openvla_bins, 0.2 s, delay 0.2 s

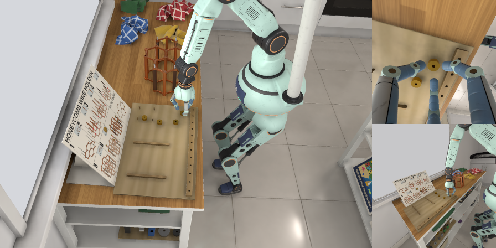R -12 -69 1585, -6 66 75, 95 27 -17, 35, tips 0 -26 146, 22 13 146, -22 13 146. Base. Camera 1189, 6 -66 -75

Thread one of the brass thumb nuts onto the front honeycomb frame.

127 132 134 128 128 128 57 128 133 128 124 126 128 132 126 128 128 128 128
